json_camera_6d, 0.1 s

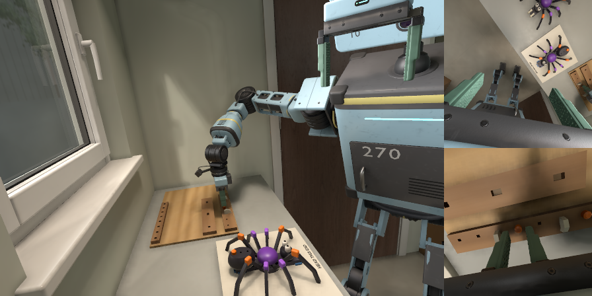R 5 220 971, 12 96 27, -11 -26 96, 27. L 234 -119 389, 12 96 27, -73 -10 67, 110. Base. Camera 1290, -12 -96 -27
{"right": {"position": [0.005, 0.220, 0.971], "rotation": [-0.987, 0.147, -0.069, -0.105, -0.255, 0.961], "gripper": 0.027}, "left": {"position": [0.234, -0.119, 0.389], "rotation": [-0.671, 0.275, -0.688, -0.732, -0.099, 0.674], "gripper": 0.110}, "base": [0.000, 0.000, 0.000]}

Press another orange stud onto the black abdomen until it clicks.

{"right": {"position": [0.006, 0.221, 0.972], "rotation": [-0.987, 0.147, -0.068, -0.105, -0.256, 0.961], "gripper": 0.027}, "left": {"position": [0.234, -0.119, 0.389], "rotation": [-0.671, 0.275, -0.688, -0.732, -0.100, 0.674], "gripper": 0.110}, "base": [0.000, 0.000, 0.000]}
